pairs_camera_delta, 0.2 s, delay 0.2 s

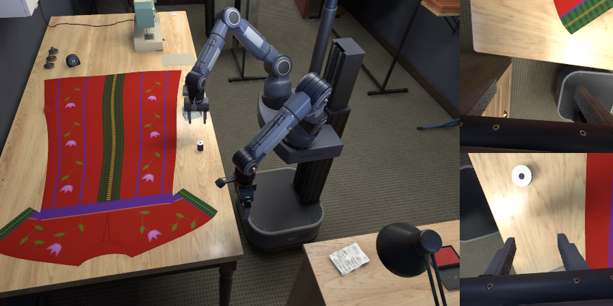R -153 -151 1659, -4 70 71, -100 0 -5, 58. L 43 185 1309, -4 70 71, -24 -70 68, 110. Base. Camera 1980, 4 -70 -71

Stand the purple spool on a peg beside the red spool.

R: position x=+16 y=+61 z=-53 rotation rx=-0.2 ry=-0.1 rz=+0.0 | L: position x=+0 y=+0 z=+0 rotation rx=+0.0 ry=+0.0 rz=+0.0
